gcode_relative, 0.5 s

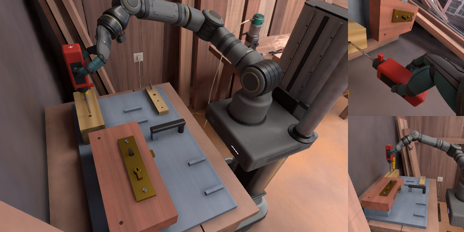R 600 -109 1108, 89 -4 -45, -3 99 -14, 35, tips 18 14 105, 16 62 105, 3 61 104. Base. Camera 590 432 1420, -33 -64 -69, -92 40 7

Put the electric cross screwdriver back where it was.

G91 G1 X-0.5 Y0.6 Z-14.3 A-0.4 B-0.7 C0.7 S20.4
